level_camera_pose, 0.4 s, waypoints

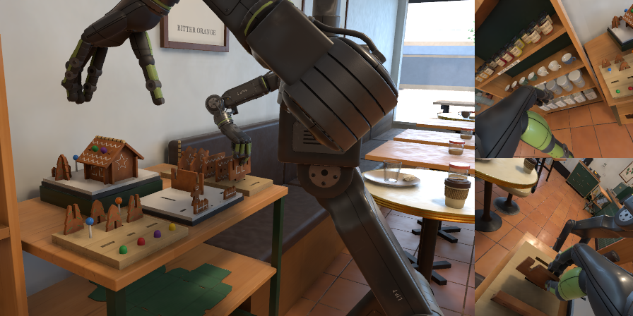R 18 340 1441, 0 100 1, 83 1 -55, 4, tips 15 36 125, 24 55 125, 7 54 126, -9 40 60, -21 40 54. L -172 48 608, 0 100 0, 98 0 -21, 96, tips 15 12 123, 21 -106 124, 4 -106 125, -13 -107 122, -28 -104 102. Base. Camera 1236, 1 22 97, 100 -2 0
R505585610500600501583501445004t500500500i500500500m500500500r500500500l500500500 L457512402500600500598500479096t500500500i500500500m500500500r500500500l500500500 B500500500

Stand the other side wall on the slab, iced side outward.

R490570595500600501559501420000t501510497i499496499m499494497r500501497l500501498
